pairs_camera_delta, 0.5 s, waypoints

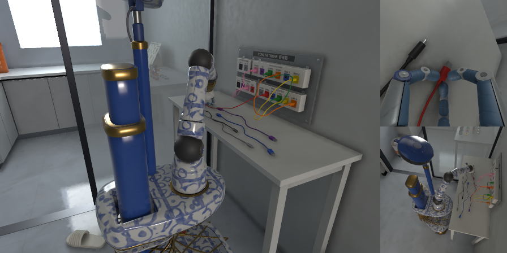R 89 -143 1453, -7 49 87, 80 -49 34, 18, tips 0 -17 132, 15 9 132, -15 9 132. Base. Camera 443, -1 -92 -39

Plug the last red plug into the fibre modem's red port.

position x=+0 y=+6 z=+2 rotation rx=+0.1 ry=+0.1 rz=-0.1 grip=-9 thumb thumb_x=+0 thumb_y=+2 thumb_z=+0 index index_x=-6 index_y=-4 index_z=+0 middle middle_x=+2 middle_y=-2 middle_z=+0 | base forward=+0 left=+0 turn_left=+0.0
